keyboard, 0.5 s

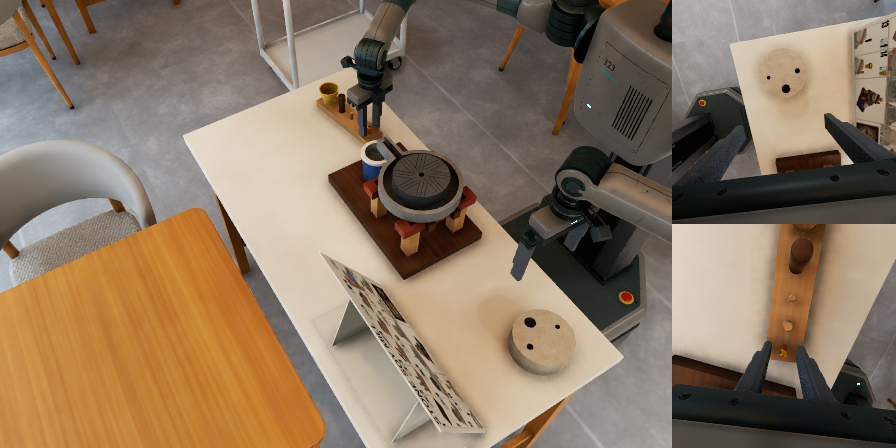R 51 1213 1240, 0 100 0, 77 0 64, 40. L 380 1001 638, 0 100 0, -87 0 -49, 128. Base. Camera 1258, -3 81 59, 100 4 0

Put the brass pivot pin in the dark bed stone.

R> x40
